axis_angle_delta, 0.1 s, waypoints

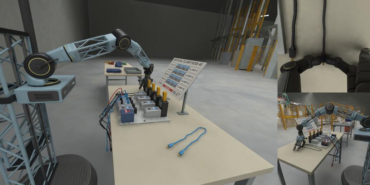R 821 414 866, -1 7 -100, -9 99 7, 6, tips 0 -16 157, 30 116 165, 0 13 159, -30 117 164. Base. Camera 417 -839 1309, 24 92 -32, 97 -23 5

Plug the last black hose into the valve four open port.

position: 0.0 0.0 1.0; rotation: -0.61 0.25 -0.75 0.7; gripper: 0.0; thumb: 0.0 0.2 -0.1; index: 0.0 0.5 -0.5; middle: 0.0 -0.4 -0.2; ring: 0.0 0.4 -0.4
base: 0.0 0.0 0.0
